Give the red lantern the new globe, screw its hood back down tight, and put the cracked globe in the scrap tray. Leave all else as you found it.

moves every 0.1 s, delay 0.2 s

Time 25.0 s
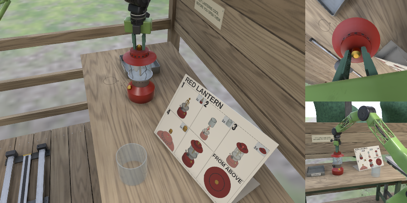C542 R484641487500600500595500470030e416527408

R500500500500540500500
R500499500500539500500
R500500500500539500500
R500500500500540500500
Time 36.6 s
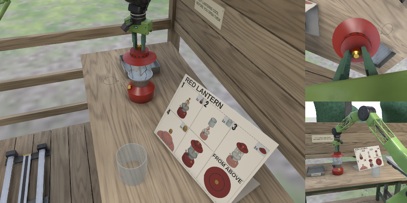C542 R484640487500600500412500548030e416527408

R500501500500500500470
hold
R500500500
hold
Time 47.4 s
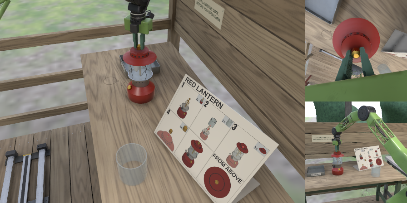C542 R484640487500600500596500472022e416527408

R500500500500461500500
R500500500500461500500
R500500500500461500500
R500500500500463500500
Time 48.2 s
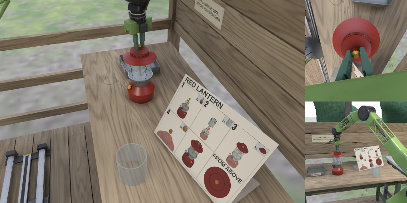C542 R484639487500600500577500563022e416527408

hold
hold
R500488499500504500500
R500478497500509500500
R499477491500513500500
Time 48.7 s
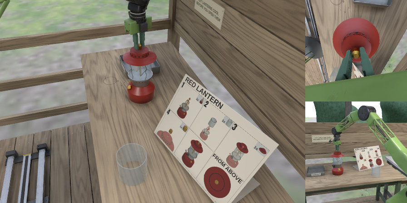C542 R484639487500600500578500563022e416526407

R500485486500516500500
R500496480500518501500
R499505476500518501500
R499514473500518500500
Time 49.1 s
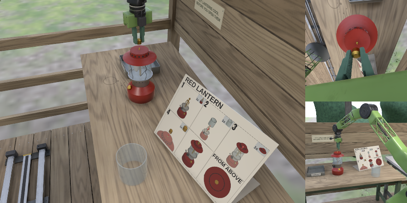C542 R484631482500600500590500545022e414521402

R498519471500518500500
R499525470500518500500
R499529468499518500500
R499531467499518500500
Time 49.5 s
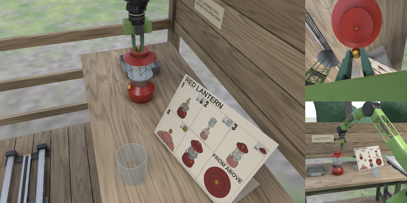C542 R484638470500600500598500518022e415517396

R499533469500518500500
R499535471500518500500
R499536473500518500500
R499537476500518500500
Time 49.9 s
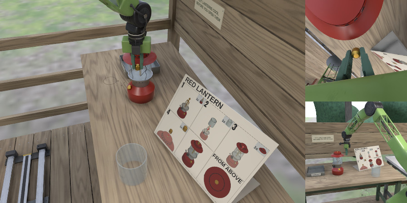C542 R483652456500600500599500490022e419517393

R499538478500518500500
R499540482499518500500
R499541485499518500500
R499542487500518500500
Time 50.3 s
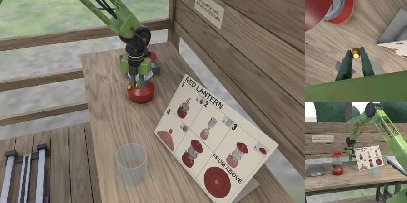C542 R483669445500600500593500462022e425522393

R500543490500518500500
R500543493500518500500
R500541496500517500500
R500534498500513500500
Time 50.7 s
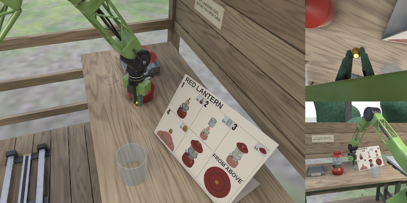C542 R483688440499600500578500438022e433532397

R500525499500509499500
R500513500500505499500
hold
hold
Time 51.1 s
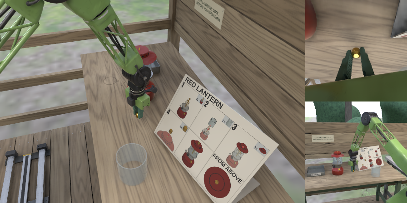C542 R483702439500600500566500425022e438540401

hold
R500506499
R500512499
R500514500
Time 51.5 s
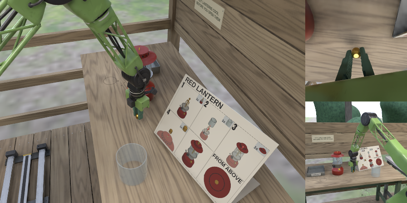C542 R483703439500600500565500424022e438540401

R500510500
R500505500
hold
hold
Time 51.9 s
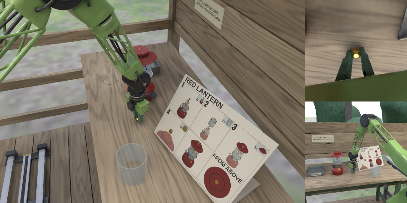C542 R483708439500600500565500424022e440544403

hold
hold
R500500500
R500501500
hold
hold
R500501500500501500515
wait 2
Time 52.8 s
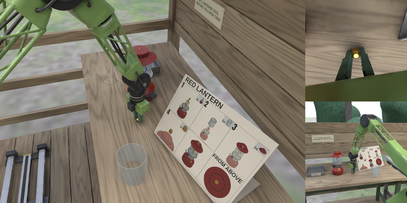C542 R483708439500600500565500424025e440544403

hold
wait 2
R501487500501499499500
R501473501502499499500
R500459501503499498500
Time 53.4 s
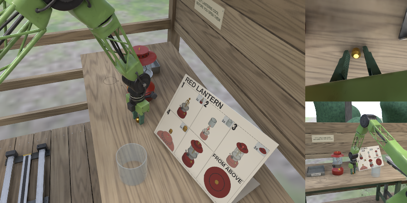C542 R483708439500600500565500424037e439542402

R501453501503498497500
R501448501503498497500
R501448503503498497504
R501449506502498497500
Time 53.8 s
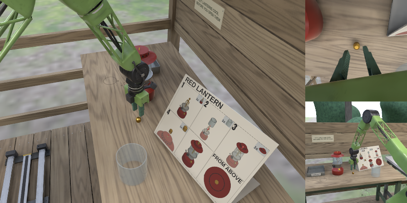C542 R483689440504600504567501426037e431528394

R501448509503498497507
R501449512503498497500
R501450516503498496509
R501453522504498496500
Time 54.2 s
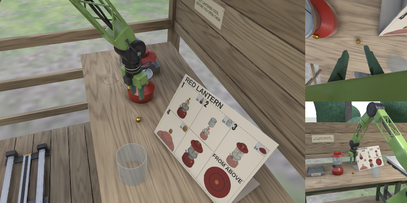C542 R484666443508599509569501428046e420514387

R502455527504498497515
R502460533504498497500
R501465539504497496521
R501471544503497496500
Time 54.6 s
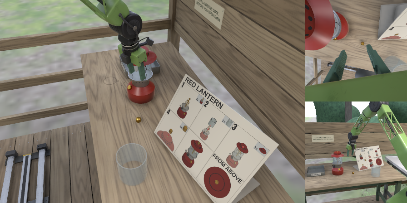C542 R484647451513598514571501430062e412508384

R501475548503498496523
R501480548504498496500
R501483545504498496514
R501493536504498497500
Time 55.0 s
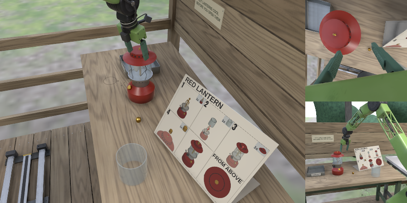C542 R484632473518596520574500433096e406508391

R501502524503498498500
R501503511502499498500
R500501504
hold
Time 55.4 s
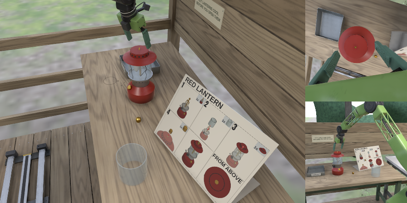C542 R485630487521594525576500435104e406511396

hold
R500509500
R500517500
R501522500
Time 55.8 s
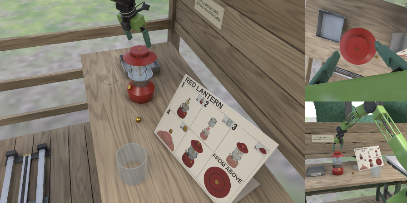C542 R485630487522594526576500435104e406512396

R500521499
R500519500
R500516500
R500509500
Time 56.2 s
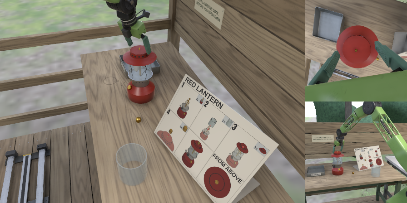C542 R485639487522594526576500435104e409515399

hold
hold
R499500500500500500460
R500500500500500500460
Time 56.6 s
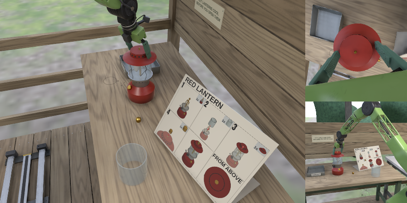C542 R485643487522594526576500435104e409516400

R500500500500500500460
R500500500500500501460
R500500500500500501490
R500500500500500500490
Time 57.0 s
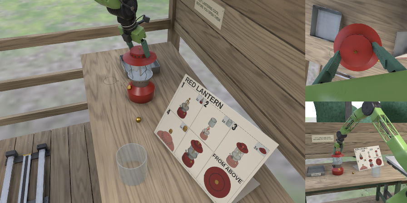C542 R485643487522594526576500435089e409516400

R500500500500500499490
hold
hold
hold
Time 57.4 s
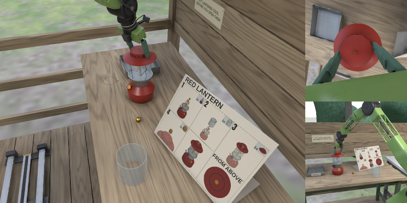C542 R485643487522594526576500435089e409516400

hold
R499488500
R498475501
R490464503500499500500
R480462507500497500500
R467471512500495500500
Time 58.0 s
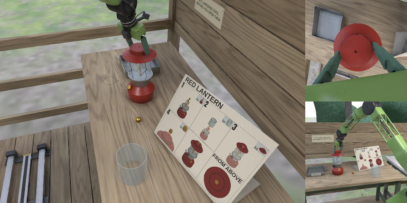C542 R484636488522594526576500435089e406512397

R458487516500495500500
R454503518500494501500
R453512517500494501500
R457520516500494500500
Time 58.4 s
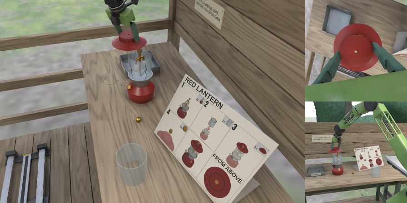C542 R468626493520594527580500440089e395507397

R460527514500495500500
R465534512500496500500
R471539510500496500500
R477544509500496501500
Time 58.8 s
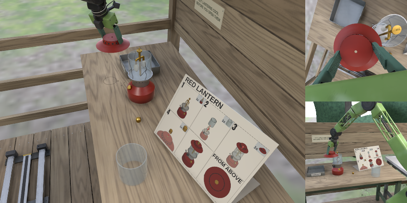C542 R449636500518594529585500447089e389508404

R482546506
R487548504501499500500
R491549503500499500500
R495550502500499500500
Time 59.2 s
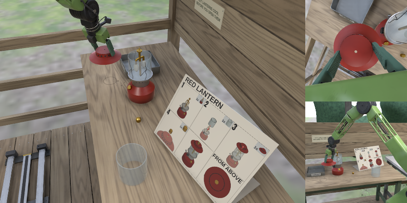C542 R440656503516594529587500451089e390517414

R496550501
R498548500
R499546500
R499537500
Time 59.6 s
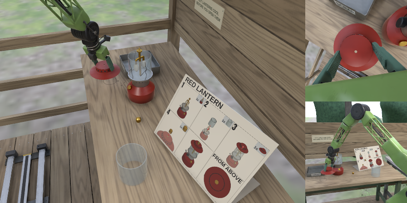C542 R437679504516594530588500452089e395529425

R499526500
R500512500
hold
R500499499
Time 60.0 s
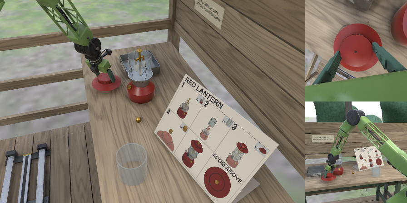C542 R437693504516594530588500452089e397536430

hold
R500501500
R500506500
R501513501
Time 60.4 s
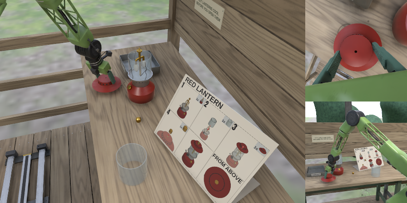C542 R437694504516594530588500452089e398537431

R501515501
R500511500
R499506499
hold
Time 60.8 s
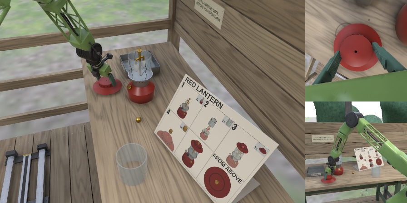C542 R438699504516594530588500452089e399540433

hold
hold
R500501501500500500515
hold
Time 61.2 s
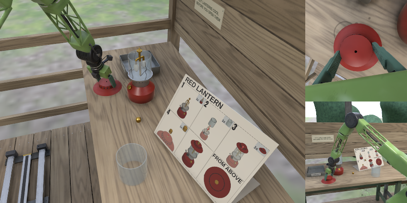C542 R437700504516594530588500452089e399541434

R500501500
hold
hold
hold
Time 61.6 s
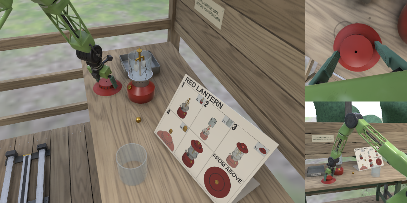C542 R437701504516594530588500452104e399541434

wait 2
R500486500
R500471500500501500500
R500457500501502501500
R502451500501503501497
R505447498501503500500
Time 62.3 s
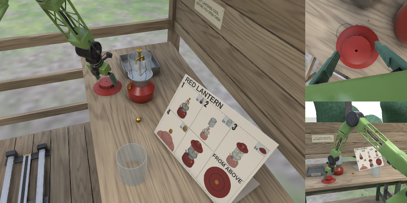C542 R437692504516594530587500451104e396534428

R508446496501503500491
R514448494500504500500
R518449493500504499489
R524453491500504499500
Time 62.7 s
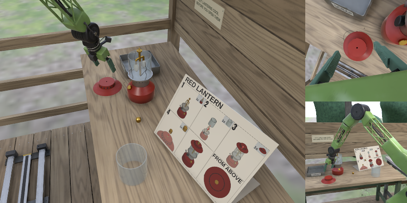C542 R440668503517594531585502447095e392520416

R530457487500505499482
R537462484500504499500
R541468483500504499477
R545476481501504499500
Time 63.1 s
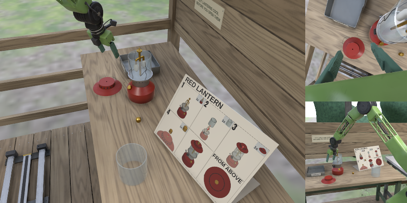C542 R452648498521593530581500441071e393511405

R547482480501504499475
R549485479501504499500
R549489479500504499475
R549494479500504499500
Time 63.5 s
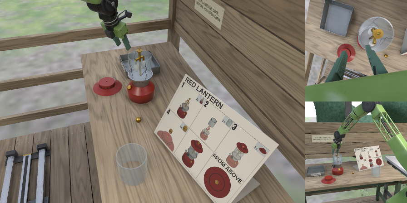C542 R472637490524593529577500437040e402510397

R546500480501504499487
R532510486501504499500
R517516493500503499500
R507512498
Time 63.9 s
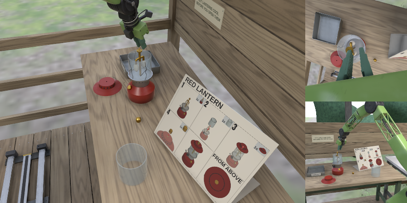C542 R493636481526592529573500432017e411513393

R502504499500501500500
hold
hold
R500511500
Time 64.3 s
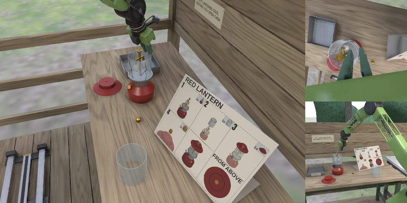C542 R496640480527592528572500430017e413515394

R500522500
R501528501
R500526500
R499523500
